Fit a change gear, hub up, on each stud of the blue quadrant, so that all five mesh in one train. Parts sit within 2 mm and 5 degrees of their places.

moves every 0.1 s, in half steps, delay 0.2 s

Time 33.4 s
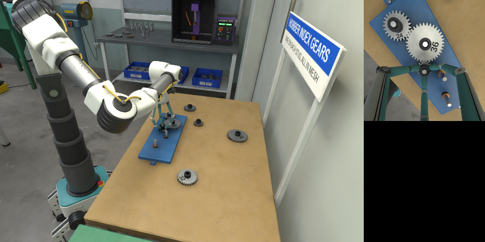C533 R478659479502600500525499403021t500482698i515509699m487508699e451587394

R498474502t500499500i501501500m499501500
R498448504t500498500i502501500m499501500
R506430515t500494500i505503500m494504500
R514428533500502498500t500489500i509505500m489507500
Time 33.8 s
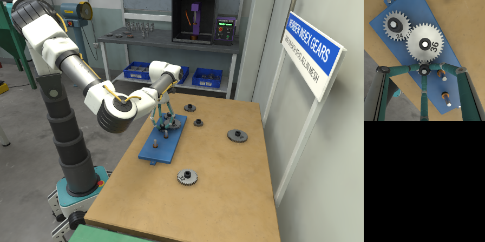C533 R478658479502600500525499403026t500480699i517510699m484509699e451587394

R529446559505502489500t500492500
R539466580512504479500t500496501
R545482594517504472500i502501500
R547488599521504468500
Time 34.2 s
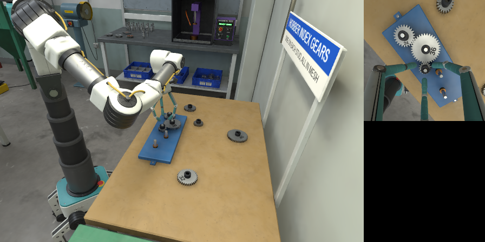C533 R481647484504600501524500403047t500470699i525515699m475515699e455585399

R551494601523504467500
R552498603525504469500e497528543
R554500603523504473500e495530547
R554500603522504481500
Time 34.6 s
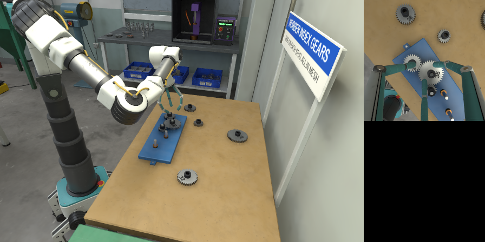C533 R491645502522597511522506403050t500469700i527516699m473516699e458588408

R556502602511504495500
R557508600499504510500
R557514598488502521500
R555522595483502528500
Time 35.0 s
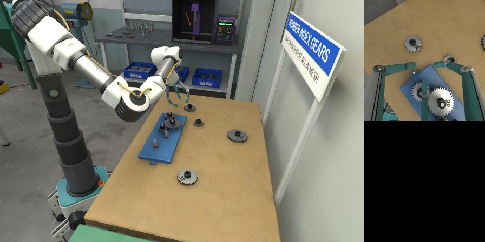C533 R502645521533592522521516403050t500469700i527516699m473516699e458593419

R548532585481502530500
R540544574479504530500
R530554553477504529500
R520560534479502527500
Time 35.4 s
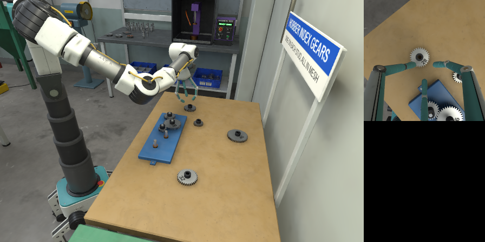C533 R512649538518597513517510402050t500469700i527516699m473516699e464589446

R510546515486500518500
R500524504493500509500
hold
hold
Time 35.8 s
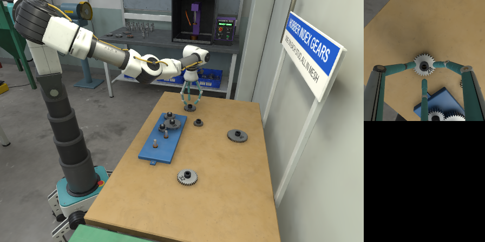C533 R515660545501600500515500401050t500469700i527516699m473516699e464580470

hold
hold
hold
R498510500t500505500i496497500m503498500
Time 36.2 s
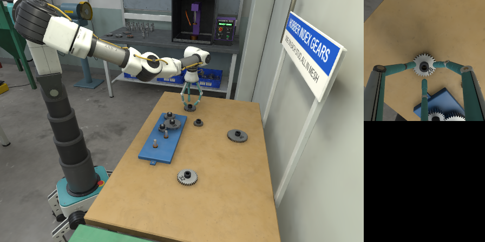C533 R515661545500600500515500401050t500469700i527516699m473516699e464579471

R498522500
R498528500t500505500i496498500m503498500
R498526500t500505500i496498500m503498500
Rt500505500i496498500m503498500
R496506500t500505500i496498500m503498500
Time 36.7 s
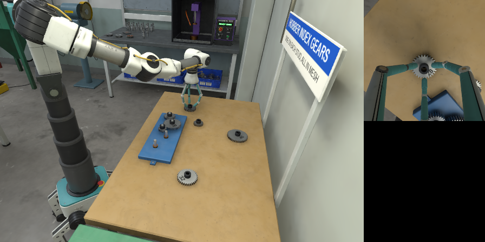C533 R515664544500600499515500401041t500474700i523513699m476514699e463580472

R496498500502500498500t500505500i496498500m503498500
R496498498t500505500i496498500m503498500
Rt500500499i496498501m503498501
Rt500499499i496498500m503498500
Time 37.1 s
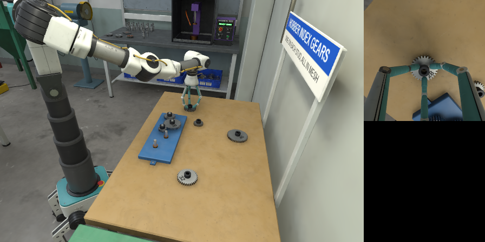C533 R515666545500600500515500401030t500480700i518511699m480512699e463580473

Rt500499500i500499500m504498500
Rt500499500i501500499m504498500
Rt500502499i495497498m503498499
Rt500508497i487493496m510494496
Rt500513496i481489493m517490493
R496492502t500513496i481489493m518490493
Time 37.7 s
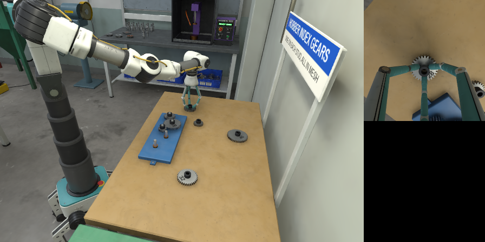C533 R515666544501600500515500401024t500481699i516509699m484509699e463581472

R496472502
R496446500e505494489
R496416496509500489500t500515496i479488492m520489492
R492400487516502478500t500517495i477487490m523488491
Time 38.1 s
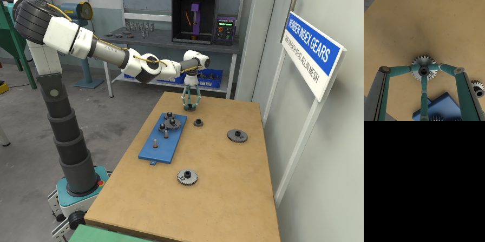C533 R515665545500600500515500401022t500482698i514508699m485508699e463581472

R479400460521504472500t500519493i474485488m525486489e519524365
R464416430523506471500e512524340
R449442403523508473500t500518494
R441462390521510473500m526486489
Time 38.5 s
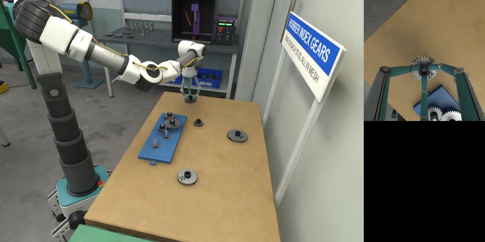C533 R515648541514599509514508401021t500483698i514508699m485509699e465584457

R439476382517512474500
R439484382515512476500
R438490380508512485500
R441492382500512496500
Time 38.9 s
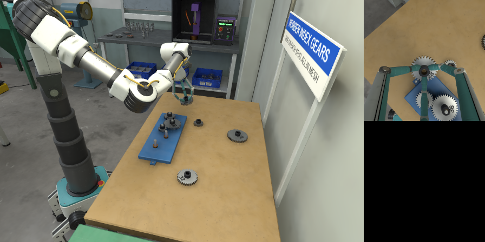C533 R507642522531593520509518402021t500483698i514509699m485509699e463588425

R447494383493512509500
R451496385488512517500
R453496384485512526500
R453498388485512530500
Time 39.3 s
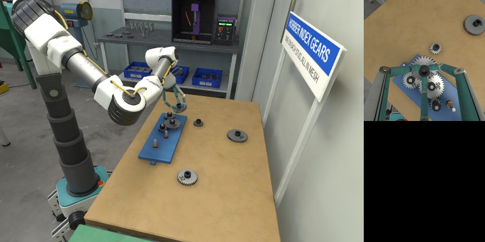C533 R497642500535592518502519402021t500483698i514509699m485509699e457585402

R458500394484512534500
R461508402484512534500
R468520413484510534500
R474528428483508532500e488494479
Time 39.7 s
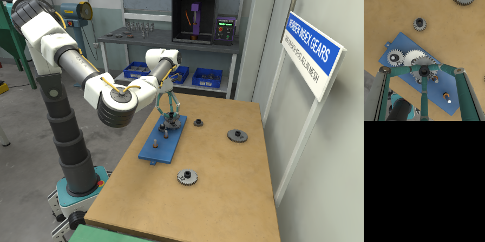C533 R489643479518598508493509401021t500483698i514509699m485509699e454578389

R483522454489504523500
R490510481
hold
hold
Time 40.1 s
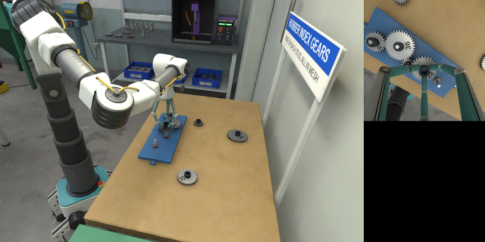C533 R484648467501600499487499401021t500483698i514509699m485509699e452576384

hold
R496504502498496498500
R494512503496490498500
R494518503t500517494i474484487m526487489
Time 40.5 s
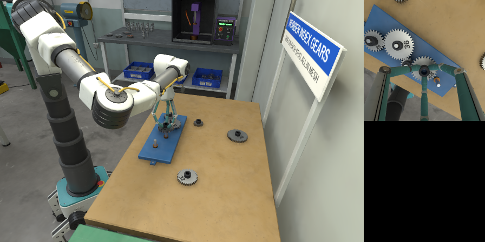C533 R484648467500600498488499401021t500483698i514509699m485509699e452576385

R496520502498494498500
R498520500
R498520500
R496520500
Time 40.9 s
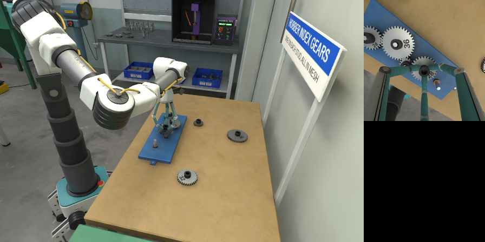C533 R483652467501600497492497400021t500483698i514508699m485509699e452577386

R496520500
R496520500
R496518500
R496512500
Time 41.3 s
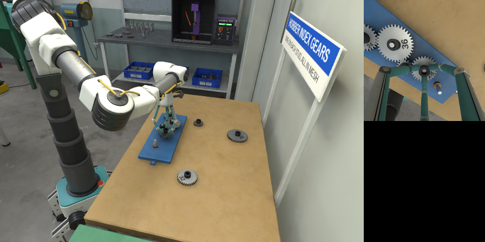C533 R483657467501600497492497400021t500483698i514508699m485509699e451579386

hold
hold
hold
R496498500t500513496i479488491m519490492
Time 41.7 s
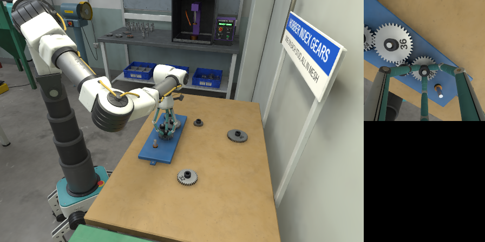C533 R483659467501600497492497400021t500483698i514508699m485509699e451580386

Rt500504499i493496498m507497498
R496500500t500499500i501500500m499500500
R498496502t500499500i501500500m499501500
R498476502t500498500i501501500m498501500
R498448500t500498500i501501500m498501500
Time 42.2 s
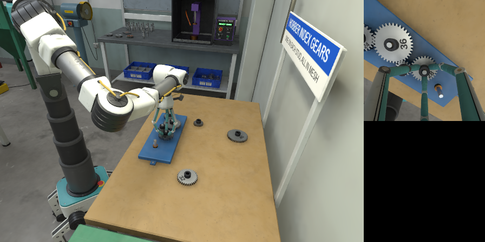C533 R483659467501600497492497400025t500481698i516509700m484510699e451580386

R498422500t500494500i506503500m495503500
R502412498502500496500t500489501i510506500m491505500
R521422488506500485500t500492501
R541440473511500473500t500496501
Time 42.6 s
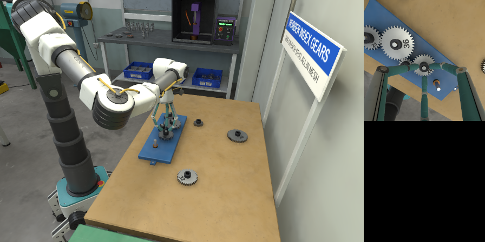C533 R483650467502600497492497400035t500476698i520511700m480512699e452577386

R556468464511500469500t500499500m498501500
R560492463509498471500t500499500
R544504475506498481500
hold
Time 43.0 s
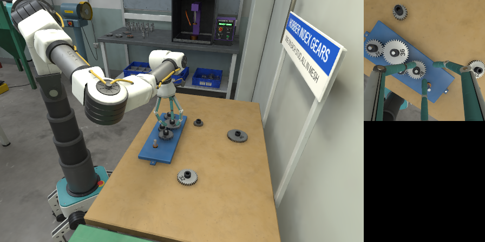C533 R492641462517599502492504400049t500469699i527516700m473516699e450568378

R504498500502500496500
hold
hold
hold
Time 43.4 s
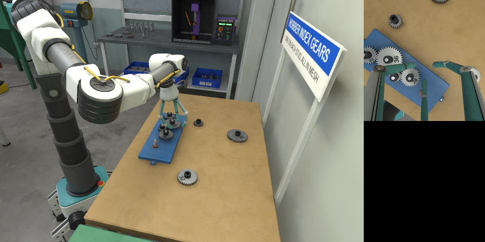C533 R497642460523597505493506400049t500469699i527516700m473516699e449564374

hold
B503500505
B510498519
B520497537
B527497549
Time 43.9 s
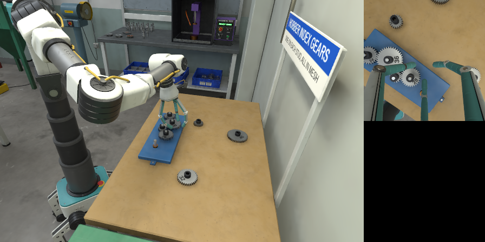C533 R497642461523597505494506400049t500469699i527516700m473516699e449564375

B529497552
B525497545
B517498531
hold
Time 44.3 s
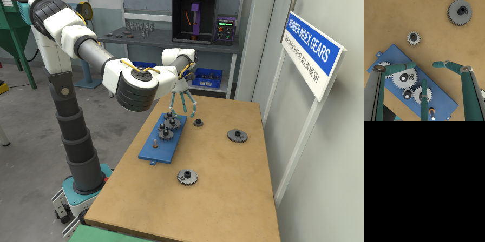C533 R508642485522597508507506400049t500469699i527516700m473516699e472565393

hold
hold
hold
hold
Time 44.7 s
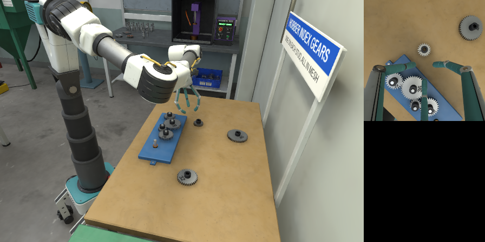C533 R511642495522597509512506401049t500469699i527516700m473516699e480564401

R533488490503500488500
R566478477505502475500
R593472470505504469500
R603476468503504473500
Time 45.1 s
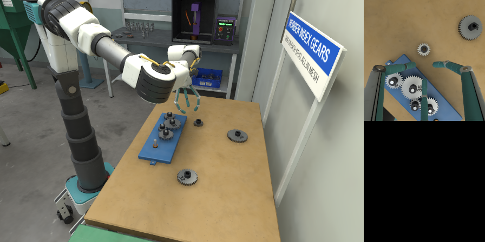C533 R513642494523597509512506401049t500469699i527516700m473516699e480564401

R611478470502506480500
R617482467500508486500
R619486467501510492500
R621492466501512494500
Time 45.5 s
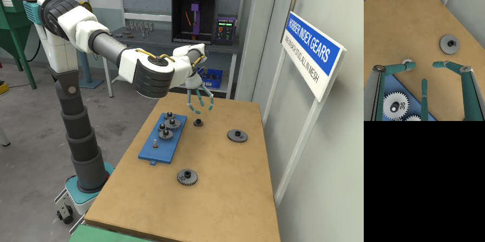C533 R532637489539592510511507401049t500469699i527516700m473516699e479558397

R621502466500512502500
R619514469497512510500
R606536474497510525500
R592554478494508535500
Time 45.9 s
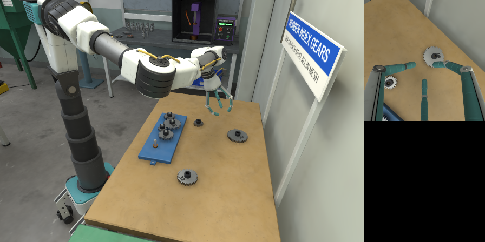C533 R555636483542590508504507400049t500469699i527516700m473516699e481559399

R569570484494506541500
R549578490492504541500
R528580495494504537500
R516576498494502533500
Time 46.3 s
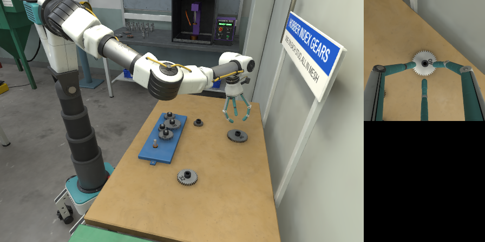C533 R572645478523597504498504400049t500469699i527516700m473516699e487569416

R504554500495502525500
R496526500
hold
hold
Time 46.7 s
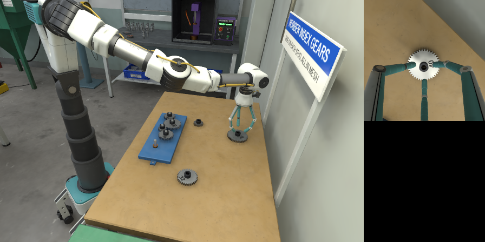C533 R575660477501600501496501400049t500469699i527516700m473516699e493571439

R496496496500500498500
Rt500501500i499499500m500499500
R496504500t500505500i495497500m504498500
R496514498m504498500
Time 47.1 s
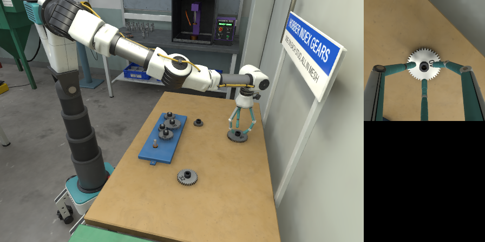C533 R574661477500600500496500400049t500469699i527516700m473516699e493571441

R496524496500500498500t500504500i495497500m504498500
R496526498t500504500i495497500m504498500
R496518498t500504500i495497500m504498500
Rt500504500i495497500m504498500
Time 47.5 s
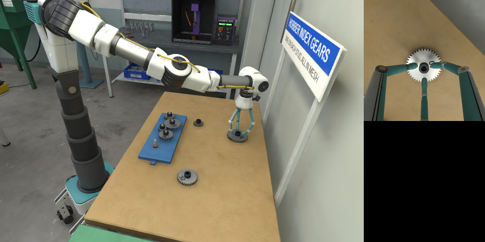C533 R575663477500600500496500400039t500474699i522513700m477514699e493571442

Rt500504500i495497500m504498500
Rt500499500i495497500m504498500
Rt500499500i495497500m503498500
Ri500500499m503497500
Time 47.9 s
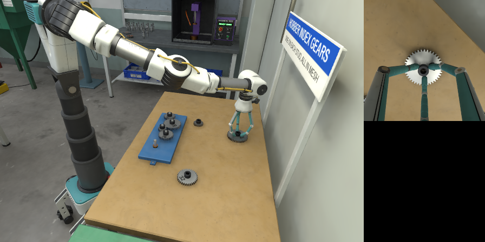C533 R575666477501600500496500400027t500478699i515509700m482511699e493572443

Rm503497500
Rt500501500i496498499m501499500
Rt500508497i487493496m509495496
Rt500512496i483490494m514492494
Rt500513496i482490493m516491494
Rt500514496i479488491m518489493
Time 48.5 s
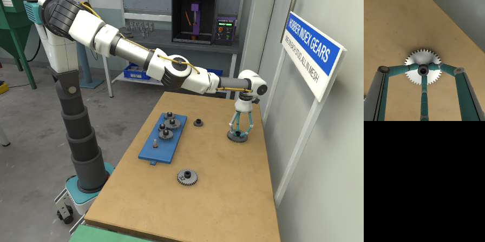C533 R575666477501600500496500400023t500479699i514508700m486508699e493572443

Rt500516495i476486490m521488491
R494494501i476486489
R494480501t500517495i475486489m522487491
R494458501i475485489
R496432500501500492500t500519494i472484487m525486489
R494408499504500479500t500522492i470482485m529485486
R485392496504500479500t500523492i469481484m530484485
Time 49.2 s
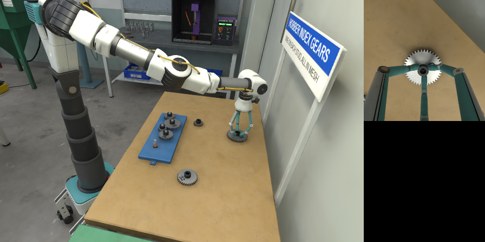C533 R574665477500600499496499400021t500480698i512508699m486508699e493572441

R482384498503500494500
R472392499502500498500e498476462
R451414497503500490500e480484430
R428446488501500476500e462484392
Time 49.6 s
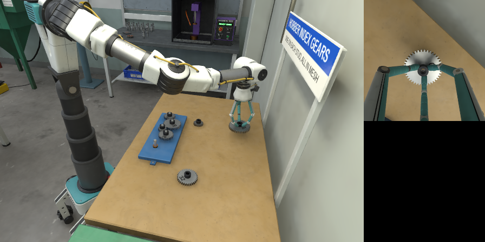C533 R574649476510599501496501400021t500480698i512508699m486508699e491569427

R412476484504500467500e452472377
R422494491505500473500e459472404
R452500501e476482448
Re494494487
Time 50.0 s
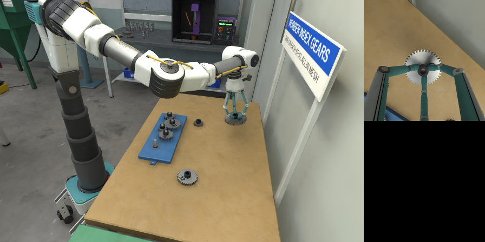C533 R565638474522598502496503400021t500480698i512507699m486508699e485565410

R494494505500500500500
hold
hold
hold
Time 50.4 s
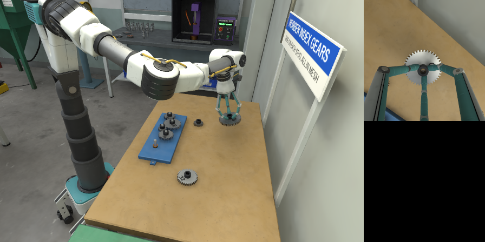C533 R560639475528596503496505400021t500480698i512507699m486508699e482562403

Rm531485486
hold
R496490500
hold
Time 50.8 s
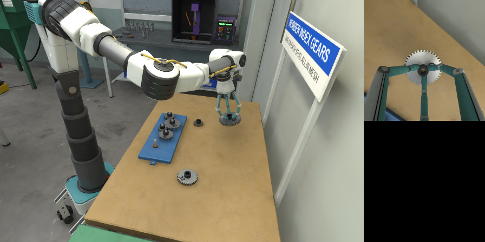C533 R560639475527596503496504400021t500480698i512507699m486508699e482562403

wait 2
B500501500
R494490501 B495507494
B486517484
B476529474
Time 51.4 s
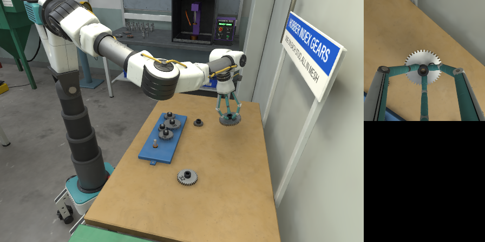C533 R560639475527596503496504400021t500480698i512507699m486508699e482562404

B469539466
B465544461
B465544460
B468539464
